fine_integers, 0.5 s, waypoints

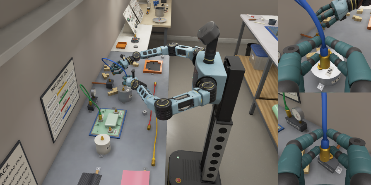R 726 -237 1059, 77 53 -34, 59 -81 7, 3, tips 19 -9 132, 19 10 132, -19 16 130, -19 -15 130. L 581 -65 1099, 52 -81 -27, -85 -50 -12, 2, tips 18 7 131, 19 -12 132, -19 -15 131, -19 15 130. Base. Camera 319 1348 1986, 10 -81 -57, -99 -13 0
72566,-23684,105914,-22184,-7844,-15903,260,1856,-868,13157,1857,1012,13152,-1857,1557,13031,-1857,-1466,13026,58149,-6456,109912,18257,-11588,14870,219,1835,678,13137,1857,-1162,13158,-1857,-1492,13067,-1857,1537,13045,0,0,0

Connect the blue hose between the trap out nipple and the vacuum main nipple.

75176,-24737,104102,-19729,-5466,-19333,0,1856,3224,9623,1857,-4087,7414,-1857,-3549,8049,-1857,3537,8052,60735,-12411,108272,13986,-11609,14321,0,1845,-3361,9594,1857,4040,7422,-1857,3521,7894,-1857,-3552,7972,0,3,-3
